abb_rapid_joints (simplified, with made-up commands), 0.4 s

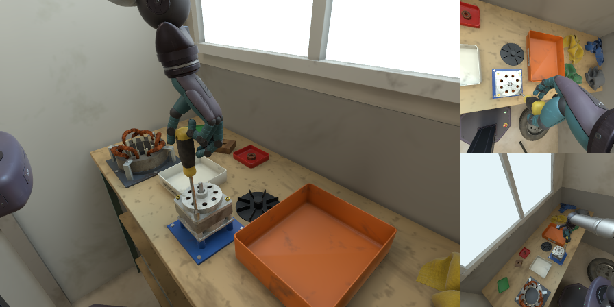R joints 23 23 -15 98 3 51 -1, 420 -250 1123, -41 24 -88, 69 -55 -48, 44, tips 15 17 125, 24 76 125, 7 76 125, -10 40 66, -21 39 60. Torso joints 800. Base. Camera 221 -652 1360, 51 69 -51, 78 -62 -5
MoveAbsJ [23.0,23.2,-14.9,98.0,2.8,50.9,-1.4], v10, fine, tool0;
g_MoveTo 43.6;
Set_thumb [15.0,17.5,124.6];
Set_index [24.0,76.1,125.1];
Set_middle [6.5,75.9,125.1];
Set_ring [-9.7,40.3,65.7];
Set_little [-21.5,39.0,59.7];
Set_torso [799.8];
Set_base [0.0,0.0,0.0];

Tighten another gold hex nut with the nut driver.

MoveAbsJ [37.0,22.4,2.6,98.3,6.5,52.1,-67.1], v200, fine, tool0;
g_MoveTo 43.5;
Set_thumb [14.8,17.6,124.6];
Set_index [23.9,76.2,125.1];
Set_middle [6.0,76.2,125.1];
Set_ring [-9.8,41.1,65.0];
Set_little [-21.0,39.0,59.3];
